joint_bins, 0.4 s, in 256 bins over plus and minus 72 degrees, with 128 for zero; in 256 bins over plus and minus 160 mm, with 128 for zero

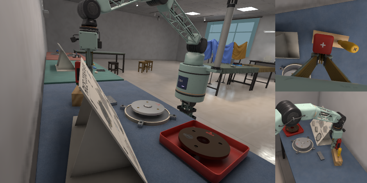R joints -11 62 55 0 64 27, 1043 205 128, 0 0 -100, -28 -96 0, 0. Torso joints 157. Camera 1217 1007 336, -49 -82 -30, -87 49 8

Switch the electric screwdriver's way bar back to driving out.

128 130 124 128 130 128 0 128
